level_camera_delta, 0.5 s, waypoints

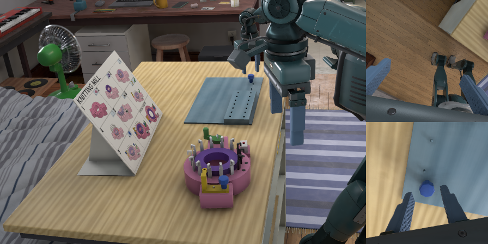R 193 742 1825, 0 100 0, -97 0 -22, 42. L 138 413 766, 0 100 0, -11 0 99, 110. Base. Camera 800, -5 46 89, 100 10 0

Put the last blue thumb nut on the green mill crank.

R500526500500501500500 L500500500 B500500500
